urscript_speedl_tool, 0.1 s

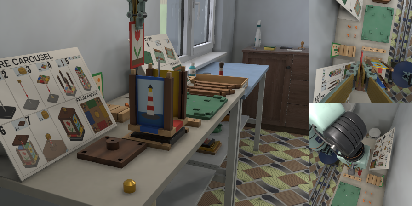R -57 37 1091, -1 100 1, 91 2 -42, 2. Camera 384, 0 27 96, 100 0 0

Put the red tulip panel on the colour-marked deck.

speedl(in_tool([-0.100, 0.199, -0.153, 0.00, 0.00, 0.00]), a=5)
rq_move(255)
